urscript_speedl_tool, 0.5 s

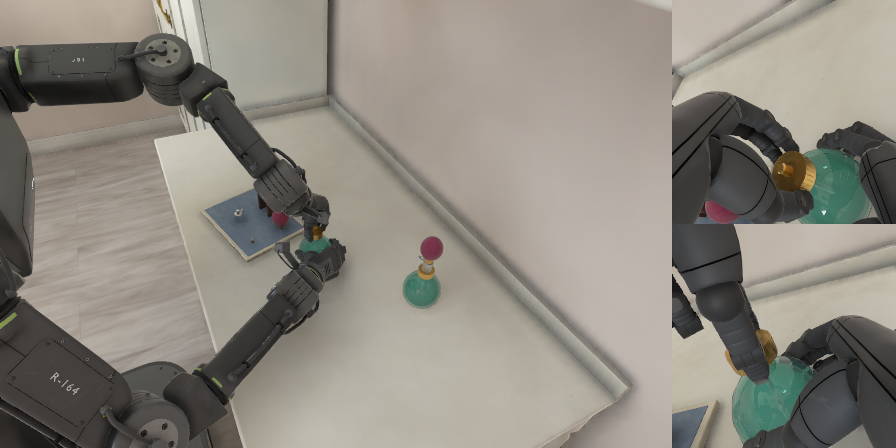R -27 643 637, -32 47 82, 93 -2 37, 65, tips 13 2 105, 18 77 106, 3 81 106, -10 77 103, -23 77 91. L -28 597 641, 0 100 0, -43 0 -90, 27, tips 12 -19 105, 20 -58 105, 5 -58 106, -8 -33 56, -18 -33 50. Base. Camera 1446, 2 67 74, 100 -2 0

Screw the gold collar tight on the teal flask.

speedl(in_tool([0.000, 0.000, 0.000, 0.00, 0.00, 0.00]), a=5) # right
rq_move(99) # right
set_thumb([0.000, 0.000, 0.000]) # right
set_index([0.000, 0.000, 0.000]) # right
set_middle([0.000, 0.000, 0.000]) # right
set_ring([0.000, 0.000, 0.000]) # right
set_little([0.000, 0.000, 0.000]) # right
speedl(in_tool([0.000, 0.000, 0.001, 0.00, 0.00, 0.04]), a=5) # left
rq_move(225) # left
set_thumb([0.003, -0.031, -0.008]) # left
set_index([-0.003, 0.013, -0.004]) # left
set_middle([-0.002, 0.011, -0.005]) # left
set_ring([0.000, 0.000, -0.006]) # left
set_little([0.002, 0.000, -0.004]) # left
set_base([0.000, 0.000, 0.000])
